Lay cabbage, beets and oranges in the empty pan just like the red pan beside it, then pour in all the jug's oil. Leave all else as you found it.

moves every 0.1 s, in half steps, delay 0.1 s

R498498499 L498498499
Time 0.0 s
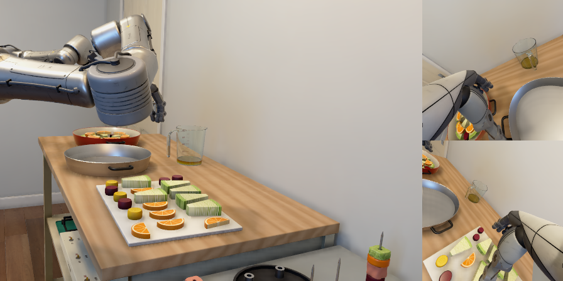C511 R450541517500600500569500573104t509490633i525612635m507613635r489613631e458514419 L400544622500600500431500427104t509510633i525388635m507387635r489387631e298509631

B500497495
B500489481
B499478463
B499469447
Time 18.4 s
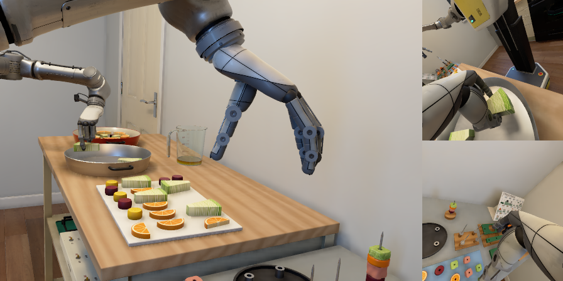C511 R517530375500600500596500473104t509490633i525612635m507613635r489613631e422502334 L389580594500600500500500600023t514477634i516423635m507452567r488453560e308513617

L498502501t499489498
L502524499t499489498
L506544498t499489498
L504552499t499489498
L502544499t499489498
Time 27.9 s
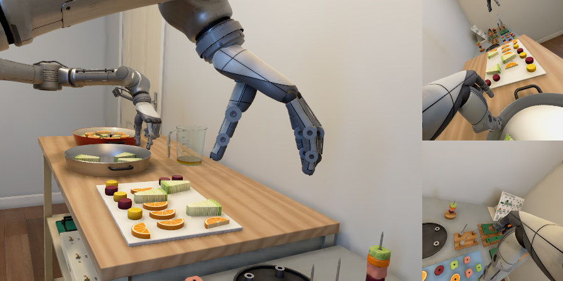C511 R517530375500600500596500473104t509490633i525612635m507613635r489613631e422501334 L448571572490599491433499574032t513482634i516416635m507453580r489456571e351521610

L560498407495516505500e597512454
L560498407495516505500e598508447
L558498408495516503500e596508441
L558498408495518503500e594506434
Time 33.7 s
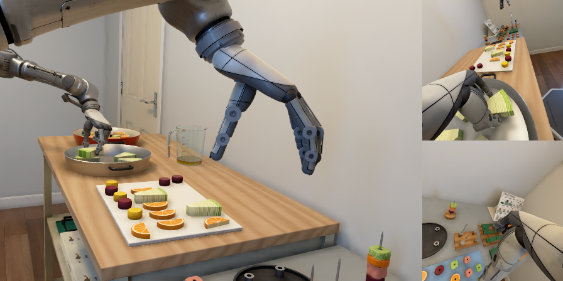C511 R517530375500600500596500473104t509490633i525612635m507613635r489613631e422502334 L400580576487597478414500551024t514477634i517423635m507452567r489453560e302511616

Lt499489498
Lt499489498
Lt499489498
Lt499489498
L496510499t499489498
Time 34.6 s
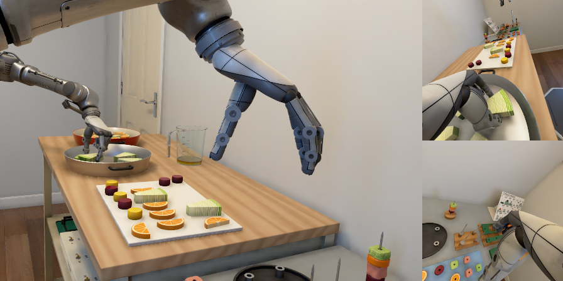C511 R517530375500600500596500473104t509490633i525612635m507613635r489613631e422502334 L400588576487597477413500550024t514477634i517423635m507452567r489453560e303516616

L498524501t499489498
L498514501t499494499i500505499
Lt500500499i500501500
Lt500501500i500499500
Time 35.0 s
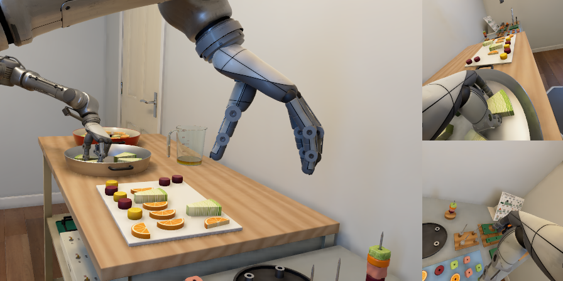C511 R517530375500600500596500473104t509490633i525612635m507613635r489613631e422502334 L400592577487597477413500550025t514478634i517423635m507452567r489453560e303518616

hold
L496490501t500501500i500499500e502486501
L496476501i500499500e502478501
L499454498502502499500t500502500i501498500e502474501
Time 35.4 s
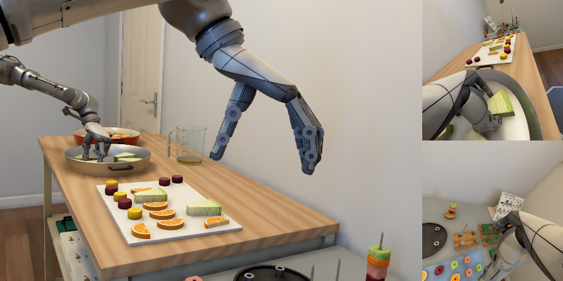C511 R517530375500600500596500473104t509490633i525612635m507613635r489613631e422502334 L400590577487597478413500550027t514480633i517421635m507452567r489453560e303515616

L502432491504508499500i500498500e501474502
L515422477503512497500t500503500i500496500m500501506r500502505e516476504
L534424458505514497500t500502500r500503507e541490506
L552444437505516497500m500499508r500503507e568510507
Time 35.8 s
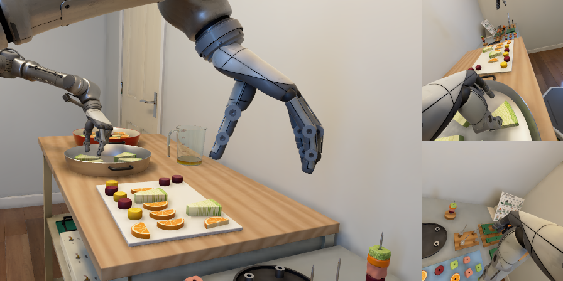C511 R517530375500600500596500473104t509490633i525612635m507613635r489613631e422501334 L402578574487597481416500555031t513482633i517418635m507452570r489454563e304511616

L563464423505516497500i499499500m500500507r500501506
L567484418505516495500m500500506
L567494418505516495500t500500501m500501504r500500503
L565498417505516495500
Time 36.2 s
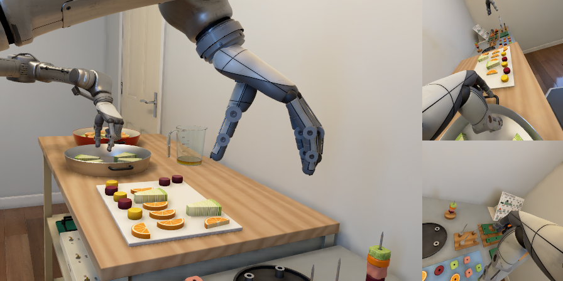C511 R517530375500600500596500473104t509490633i525612635m507613635r489613631e422502334 L418571556488598487424500565032t513483634i516417635m507453579r489456570e326517617

L565498417504516493500
L567498418504516493500
L567498418504514493500
L567498416506514492500e604516462
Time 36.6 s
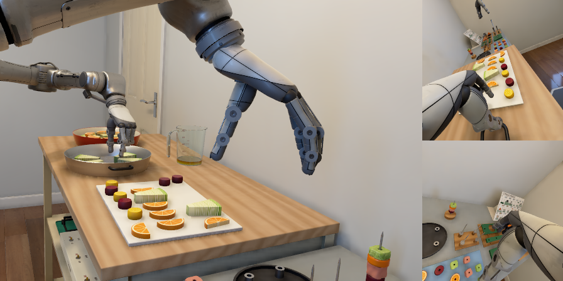C511 R517530375500600500596500473104t509490633i525612635m507613635r489613631e422502334 L430571542490599491431500573032t513483634i516416635m507453580r489456571e342522613

L565498417506516492500
L565498419504516493500
L565498419502516493500
L568498420504514493500
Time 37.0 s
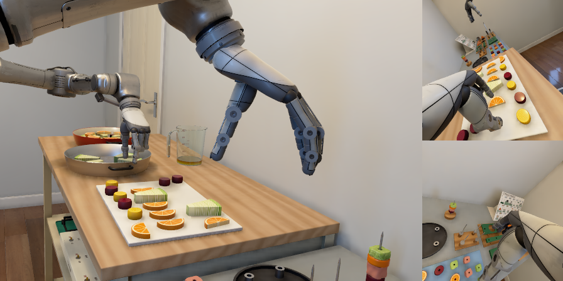C511 R517530375500600500596500473104t509490633i525612635m507613635r489613631e422502334 L445571525493600495440499580032t513483634i516416635m507453580r489456571e363525604

L567500418504514491500
L563506423504514491500
L554512432502514493500
L541518450502510493500
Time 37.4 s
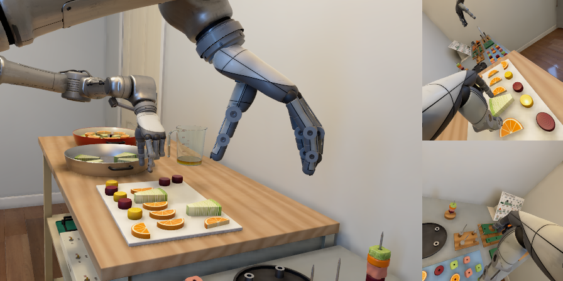C511 R517530375500600500596500473104t509490633i525612635m507613635r489613631e422501334 L460573507497600499450499586032t513483634i516416635m507453580r489456571e385527588

L523524469500508494500
L509520487
L501510498499502498500
L499502502
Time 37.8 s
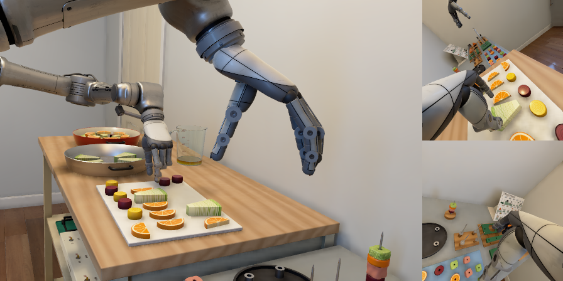C511 R517530375500600500596500473104t509490633i525612635m507613635r489613631e422501334 L464577502500600500453500588032t513483634i516416635m507453580r489456571e388529584

hold
hold
hold
hold
hold
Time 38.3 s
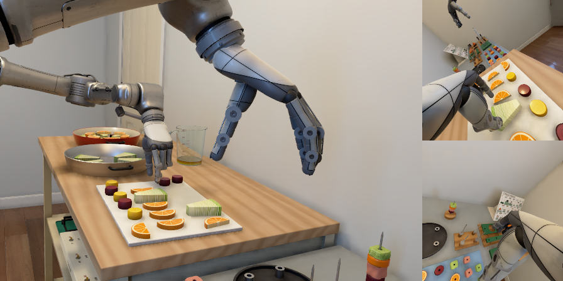C511 R517530375500600500596500473104t509490633i525612635m507613635r489613631e422502334 L464577502500600500453500588032t513483634i516416635m507453580r489456571e388529584

hold
L495520503
L495542503e497520497
L497554503
L498548501501500498500t500498500i500502500
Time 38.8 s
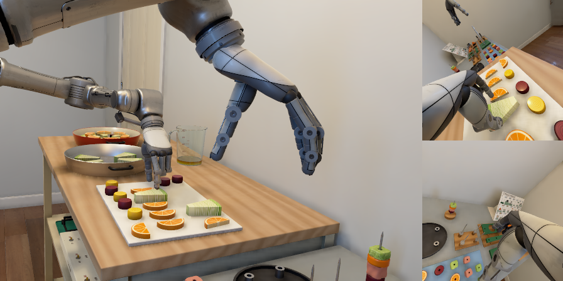C511 R517530375500600500596500473104t509490633i525612635m507613635r489613631e422502334 L464584503500600500453500588032t513483634i516416635m507453580r489456571e387533584

L496540499t501495500i500505500
L496528499
L498514501t501495500i500505500
Lt500498499i500503499
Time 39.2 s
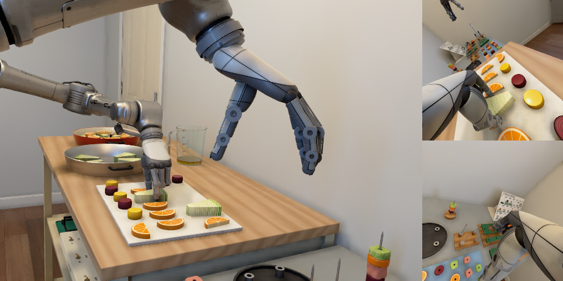C511 R517530375500600500596500473104t509490633i525612635m507613635r489613631e422502334 L464590503501600500453500588027t514479635i516420636m507453580r489456571e387537583

Lt500494499i501507499m500500499r500500499
L496496501t500489498i501510498m500500496r500500497
L496482501t500488498i501511498
L497464503500498500500t501488498i501511498m500500497r500500497
L494438508500488500500t500488498m500500497r500500497
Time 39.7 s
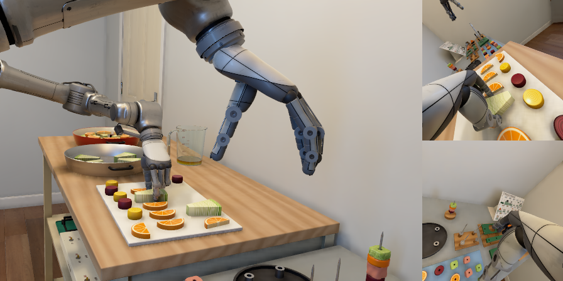C511 R517530375500600500596500473104t509490633i525612635m507613635r489613631e422502334 L464590503501600500453500588025t514478634i516421635m507453577r489456569e387536583

L486422518500478500500t500489498m500500497r500500497
L471422545500468500500t500489498m500500497r500500497
L456440569498464501500t500489498m500500497r500499497
L445464589498462501500t500489498m500500497r500499497
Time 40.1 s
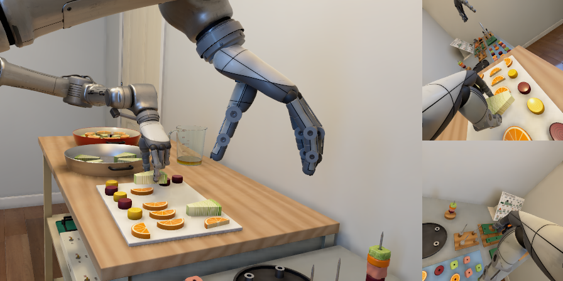C511 R517530375500600500596500473104t509490633i525612635m507613635r489613631e422502334 L460575509501600501438500579024t514477634i516422635m507453573r489456565e380529592

L441482598500462500500t500489498m500500497r500499497
L440494601500462500500t500489498m500500497
L441498598500464500500t500489498m500499498r500499498e409496553
L441500598501464502500t500489498m500499498e409492547
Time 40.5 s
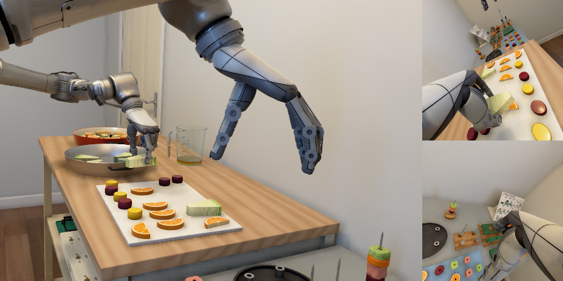C511 R517530375500600500596500473104t509490633i525612635m507613635r489613631e422502334 L450571526501600500421501562024t514477634i516422635m507453570r489455562e366529602

L442498600501462502500t500489498m500499499r499498499e407492541
L440500601501462502500t500489498e401492539
L439500599500464500500t500489498e401486532
L439500599500462500500t500489498
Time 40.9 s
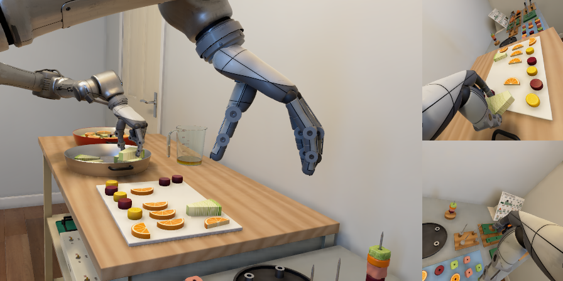C511 R517530375500600500596500473104t509490633i525612635m507613635r489613631e422502334 L437571549501600500407501536024t514477634i516422635m507452568r489453560e340527613

L440500601501462502500t500489498
L442500600501462502500t500489498
L441500598502464501500t500489498
L441500598500464500500t500489498
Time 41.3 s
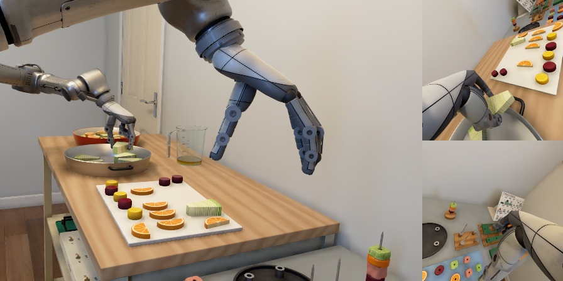C511 R517530375500600500596500473104t509490633i525612635m507613635r489613631e422502334 L425571569501600500400501510024t514477634i516422635m507452568r488453560e320522617

L440498601500462500500t500489498
L439498599500462500500t500489498i502511498
L439500599502462501500t500489498
L441502598502462501500t500489498
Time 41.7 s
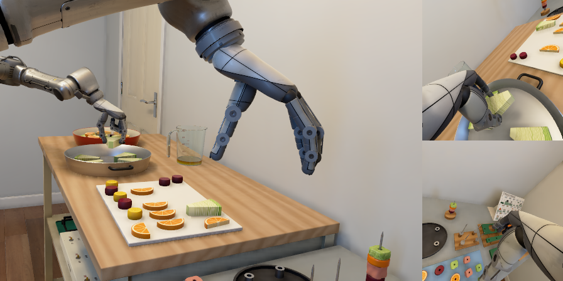C511 R517530375500600500596500473104t509490633i525612635m507613635r489613631e422502334 L413571589501600499401501483024t514477634i517422635m507452568r488453560e302515616

L443508598500462500500t500489498
L448516586500466500500t500489498e452468490
L457528571500472500500t500489498
L471534547502478501500t500489498
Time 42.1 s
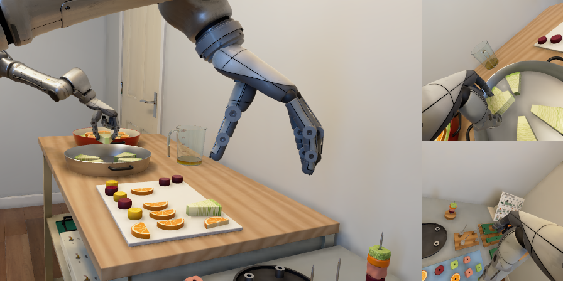C511 R517530375500600500596500473104t509490633i525612635m507613635r489613631e422501334 L403573606501600499408500461024t514477634i517422635m507452568r488453560e292509614

L483536523500484500500t500489498
L494520508500492500500t500489498
L498506501t500489498
Lt500489498
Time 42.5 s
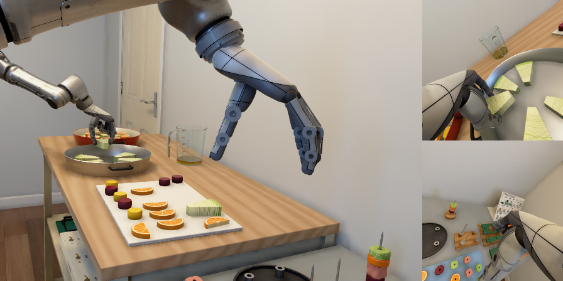C511 R517530375500600500596500473104t509490633i525612635m507613635r489613631e422501334 L400579613501600499413500451024t514477634i517422635m507452568r488453560e290511613

L498498499502500499500t500489498
Lt500489498i500511498
Lt500489498
Lt500489498
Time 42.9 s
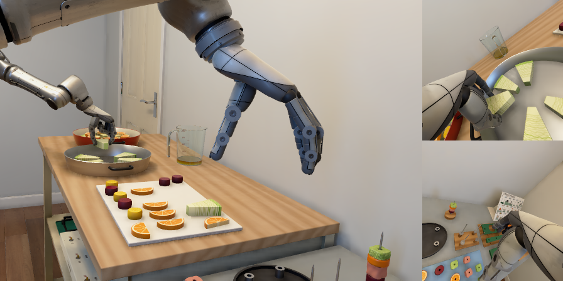C511 R517530375500600500596500473104t509490633i525612635m507613635r489613631e422501334 L400579613501600500413501450024t514477634i517422635m507452568r488453560e290511613

Lt500489498
L498498499t500489498
L499498498t500489498
Lt500489498
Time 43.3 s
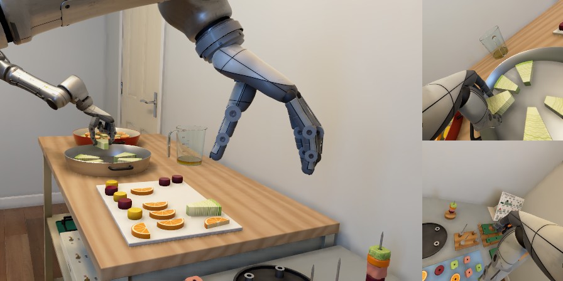C511 R517530375500600500596500473104t509490633i525612635m507613635r489613631e422501334 L400579613501600500413501451024t514477634i516422635m507452568r488453560e290511613

Lt500489498
Lt500489498
Lt500489498
L498512499t500489498
L498534494499498502500t500489498
L500550494t500489498
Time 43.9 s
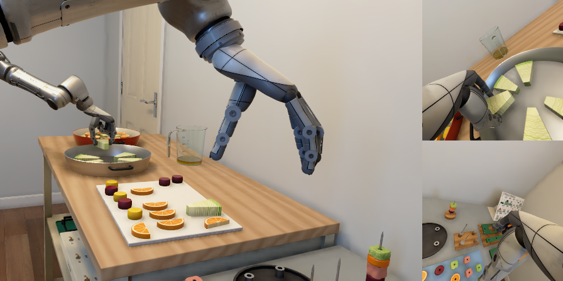C511 R517530375500600500596500473104t509490633i525612635m507613635r489613631e422501334 L400580613501600500413501451024t514477634i516422635m507452568r488453560e290512613

L499548498500500500500t500489498
L498538499t500489498
L496526499t500489498
L498514499t500495499i501506499
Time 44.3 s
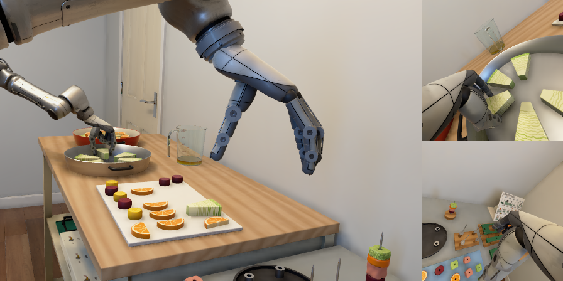C511 R517530375500600500596500473104t509490633i525612635m507613635r489613631e422501334 L400591612500600500413500450024t514477634i516422635m507452568r488453560e292520613

L498508501t500499500i500501500
Lt500501500i500499500
L498498501
L498490501t500501500i500499500
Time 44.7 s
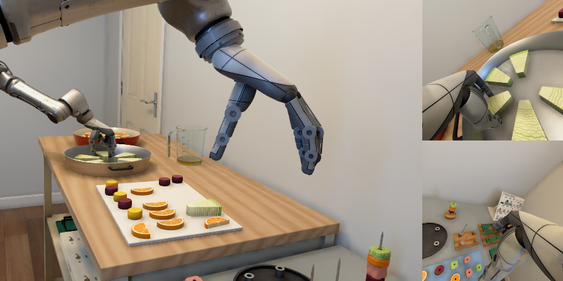C511 R517530375500600500596500473104t509490633i525612635m507613635r489613631e422501334 L400592612500600500413500450027t514479634i516421635m507452568r488453560e292521613

L498474501i500499500
L499452496500506500500t500502500i500498500
L504430491502514501500
L518420475502522501500t500503500i500497500m500501503r500501503
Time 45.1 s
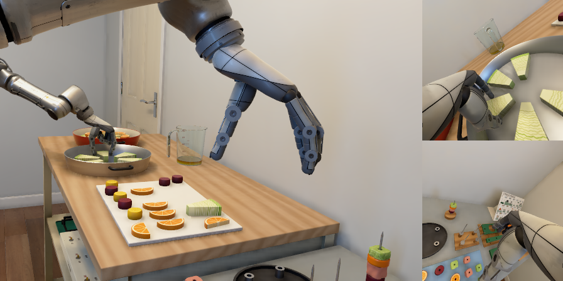C511 R517530375500600500596500473104t509490633i525612635m507613635r489613631e422501334 L400586611500600500412500452029t514480634i516419635m507452568r488453560e291515614

L537424453504528501500m500501507r501503506
L552444432504532501500m500502508r501503507
L563468419505532503500m500501508r501502507e572526514
L568486412502532501500m500500506r500501505e588536512
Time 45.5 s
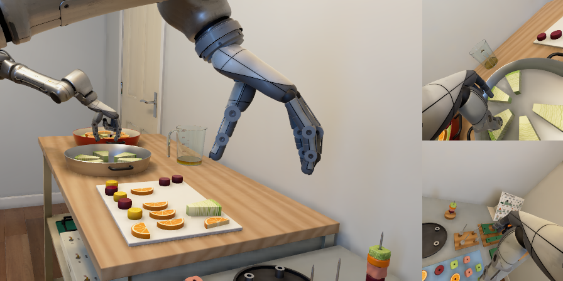C511 R517530375500600500596500473104t509490633i525612635m507613635r489613631e422501334 L407573603499600503405500468031t513482634i516417635m507453574r489456565e297512615

L569494409504530501500e595540508
L567498410504530501500r500500502
L567498410504532499500
L567498410504532499500
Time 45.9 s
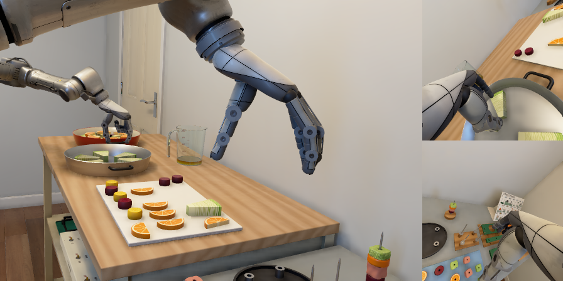C511 R517530375500600500596500473104t509490633i525612635m507613635r489613631e422501334 L421571585498600507401499489032t513483634i516416635m507453580r489457570e316520617

L566498412504530499500
L567500410504530499500
L568500412503530497500
L565498410503532497500
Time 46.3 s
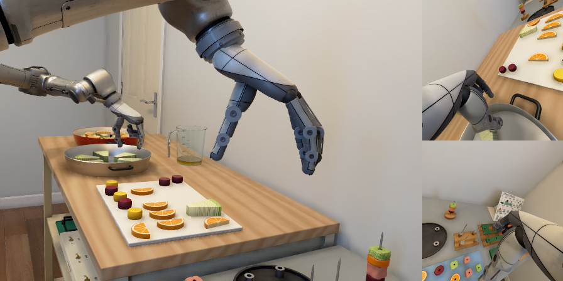C511 R517530375500600500596500473104t509490633i525612635m507613635r489613631e422502334 L438572565500599511401499514032t513483634i516416635m507453580r489456571e341528613

L566498412503532497500
L566498412503530497500e594502463
L566498412503530497500e594500457
L566496412505530497500
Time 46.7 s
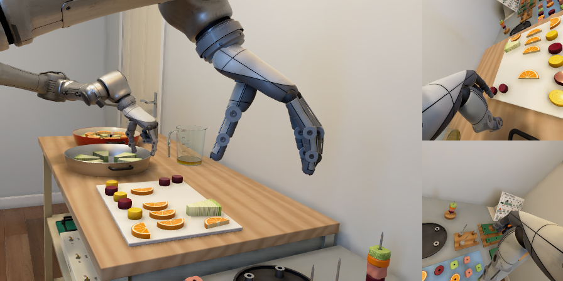C511 R517530375500600500596500473104t509490633i525612635m507613635r489613631e422502334 L452572546504599513407499536032t513483634i516416635m507453580r489456571e361529605

L566498412505532497500
L566498412503530495500
L564498413503530495500
L564498415503530495500
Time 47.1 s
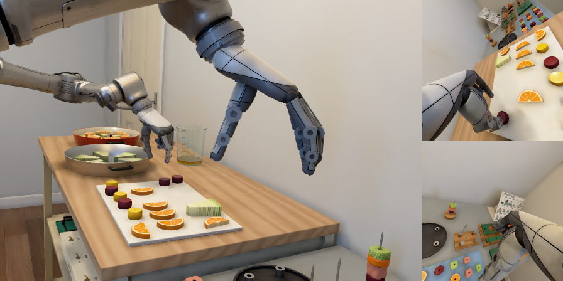C511 R517530375500600500596500473104t509490633i525612635m507613635r489613631e422502334 L467572528509598515417499555032t513483634i516416635m507453580r489456571e379529593

L566498414503532495500
L566498414501532496500
L566496412500530494500
L566498414502530493500e565482417
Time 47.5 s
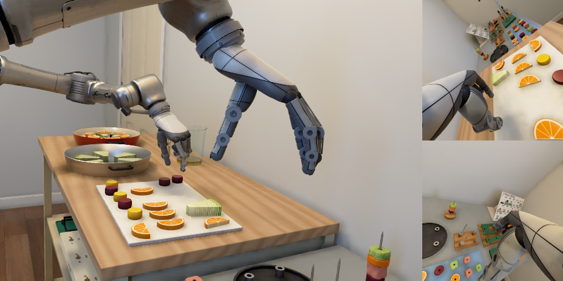C511 R517530375500600500596500473104t509490633i525612635m507613635r489613631e422502334 L481572510514598515431499573032t513483634i516416635m507453580r489456571e393526578

L566500414502530493500
L561504420502528493500
L553512428500526494500
L540518448501522496500
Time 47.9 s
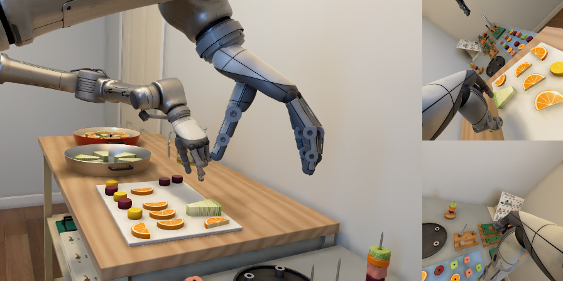C511 R517530375500600500596500473104t509490633i525612635m507613635r489613631e422501334 L495573492520597513448499585032t513483634i516416635m507453580r489456571e405524560

L527522468499516496500
L511520487499508496500
L501510498
hold
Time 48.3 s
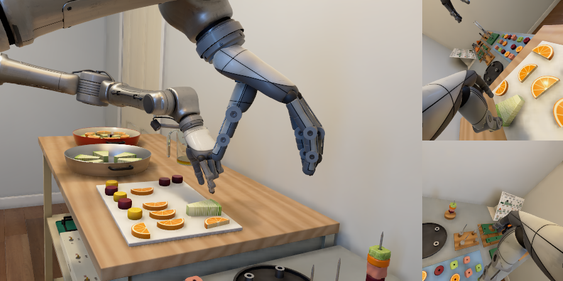C511 R517530375500600500596500473104t509490633i525612635m507613635r489613631e422501334 L500577486523597511456500590032t513483634i516416635m507453580r489456571e407525554

L496498501500500500500
hold
L498498501
hold
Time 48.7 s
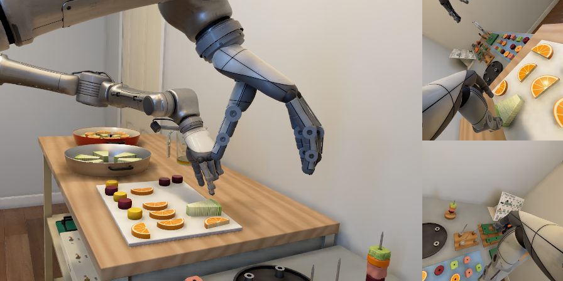C511 R517530375500600500596500473104t509490633i525612635m507613635r489613631e422501334 L500577486523597511457500590032t513483634i516416635m507453580r489456571e407525554

hold
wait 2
L494496502
hold
hold
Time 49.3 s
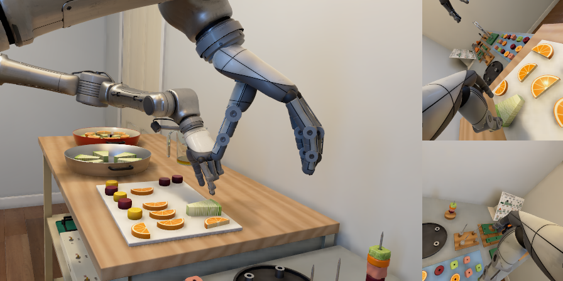C511 R517530375500600500596500473104t509490633i525612635m507613635r489613631e422501334 L500577486523597511457500590032t513483634i516416635m507453580r489456571e407525554

hold
L496520501
L498542501499502498500
L498554501
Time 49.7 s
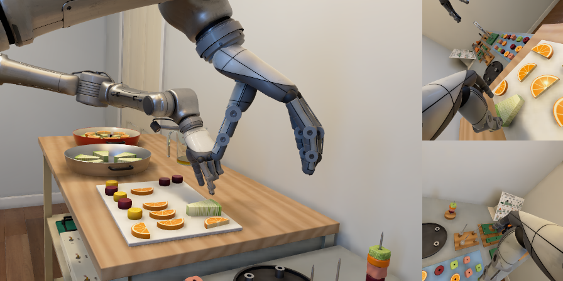C511 R517530375500600500596500473104t509490633i525612635m507613635r489613631e422501334 L500580486523597511457500590032t513483634i516416635m507453580r489456571e407528553

L498548501t500499500i500501500
L496538501t501495500i501505500
L496526501
L496514501i500505500
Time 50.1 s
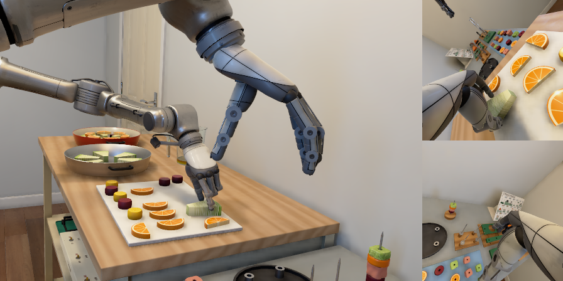C511 R517530375500600500596500473104t509490633i525612635m507613635r489613631e422501334 L500589486523597511457500590028t513480634i516419635m507453580r489456571e406533552

L496504501t500499500i500501500
Lt500495499i500505499m500500499r500500499
L499494502t500491499i501509499m500500496r500500497
L498480501t500489498i501511498
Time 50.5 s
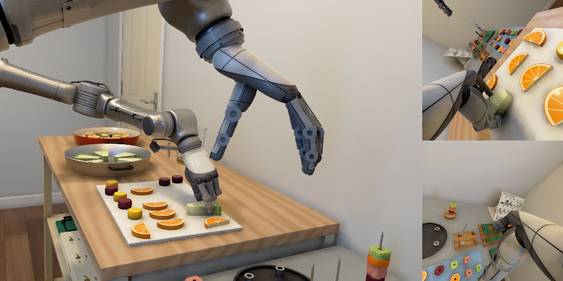C511 R517530375500600500596500473104t509490633i525612635m507613635r489613631e422501334 L500591486524597511457500591026t514479634i516420635m507453579r489456571e406533552

L496462501500502500500t500489498i501511498m500500497r500500497
L489436507500512500500t501488498i501511498m500500497r500500497e507458511
L480420520500524500500t500488498m500500497r500500497
L460422544500532500500t500489498m500500497r500500497
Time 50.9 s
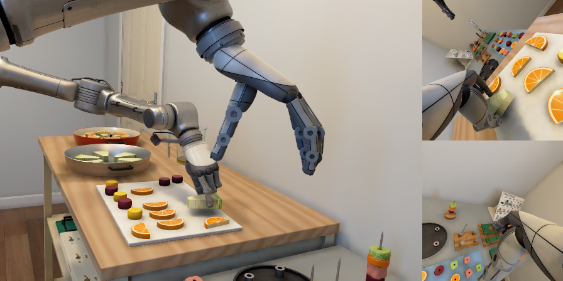C511 R517530375500600500596500473104t509490633i525612635m507613635r489613631e422501334 L499582487524596510462500593024t514478634i516422635m507453575r490456567e406526556

L439440568500538500500t500489498m500500497r500499497
L424462586501540502500t500489498m500500497r500499497
L418482590499540502500t500489498m500500497r500499497
L418494590499538502500t500489498m500499497e450504575
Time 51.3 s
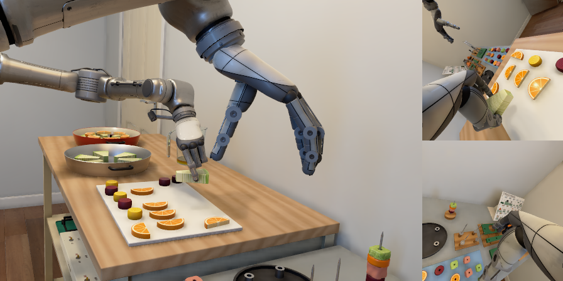C511 R517530375500600500596500473104t509490633i525612635m507613635r489613631e422501334 L488572500527596504487500599024t514477634i516422635m507453571r489455563e398524573

L419498592501538502500t500489498r500499498e450502569
L419498592501540502500t500489498m500499498e450506561
L417500592501540504500t500489498r499499499e450506555
L417500592501540504500t500489498r499499499e449502551
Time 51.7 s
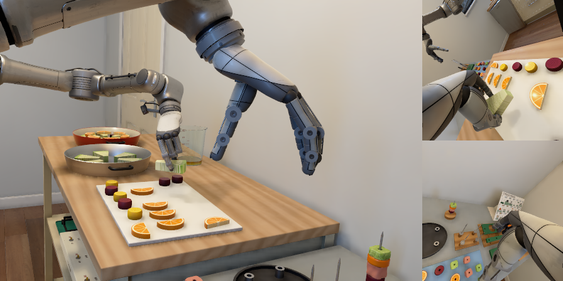C511 R517530375500600500596500473104t509490633i525612635m507613635r489613631e422502334 L472571518527596496515500599024t514477634i516422635m507452568r489454561e386525587

L417500592501538504500t500489498i501511498e452502546
L417500592499540502500t500489498e450500544
L419500592499540502500t500489498e451496540
L419498592501540502500t500489498
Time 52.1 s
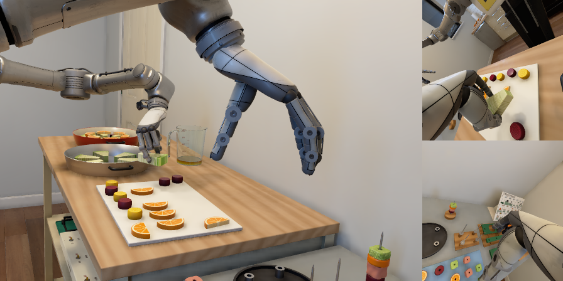C511 R517530375500600500596500473104t509490633i525612635m507613635r489613631e422502334 L457571534525596490537500593024t514477634i516422635m507452568r488454560e377525595

L419500592501538502500t500489498
L417500592501538504500t500489498
L419500592501538504500t500489498e456490528
L419502592501540502500t499489498e457488526
